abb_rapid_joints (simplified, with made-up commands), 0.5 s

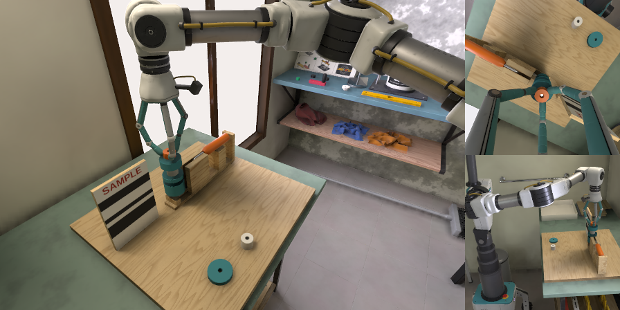R joints 109 20 -98 76 104 -91 -37, 694 -69 192, 0 0 -100, -5 100 0, 26, tips 0 -21 198, 16 9 198, -17 10 198. Torso joints 295. Base. Camera 246 249 554, 50 -65 -57, -79 -62 1
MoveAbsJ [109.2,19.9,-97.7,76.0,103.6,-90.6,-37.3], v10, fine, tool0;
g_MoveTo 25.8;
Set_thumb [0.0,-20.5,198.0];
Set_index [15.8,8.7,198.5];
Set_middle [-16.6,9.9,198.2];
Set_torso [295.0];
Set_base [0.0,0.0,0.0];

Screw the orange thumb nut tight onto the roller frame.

MoveAbsJ [112.7,18.8,-103.5,75.2,108.1,-87.3,32.3], v50, fine, tool0;
g_MoveTo 11.1;
Set_thumb [0.0,-9.9,194.9];
Set_index [0.0,0.4,192.6];
Set_middle [-1.8,1.3,192.9];
Set_base [0.0,-0.1,0.0];
